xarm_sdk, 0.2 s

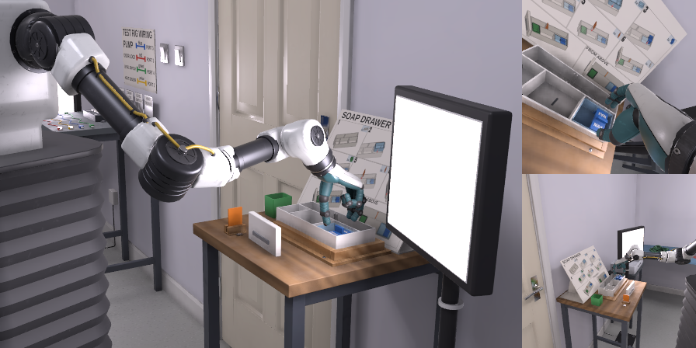R 465 -532 86, 3 0 -100, 94 -34 3, 53, tips 15 13 125, 23 81 126, 6 81 126, -10 40 66, -22 39 60. Base. Camera -758 -1321 543, 75 62 -24, 64 -77 0
arm.set_servo_cartesian([464.7, -531.7, 86.2, 178.3, -0.6, 69.9])
arm.set_gripper_position(466)
arm.move_thumb(15.0, 13.5, 124.7)
arm.move_index(23.3, 81.3, 126.0)
arm.move_middle(6.0, 80.9, 125.7)
arm.move_ring(-9.7, 40.1, 65.7)
arm.move_little(-21.7, 39.4, 59.5)
base.move(0.0, 0.0, 0.0)

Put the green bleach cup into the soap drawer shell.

arm.set_servo_cartesian([482.2, -494.7, 94.8, 178.3, -0.6, 81.9])
arm.set_gripper_position(535)
arm.move_thumb(15.1, 8.8, 124.4)
arm.move_index(23.2, 85.0, 125.8)
arm.move_middle(5.9, 84.5, 125.5)
arm.move_ring(-9.8, 40.2, 65.2)
arm.move_little(-20.9, 38.6, 60.0)
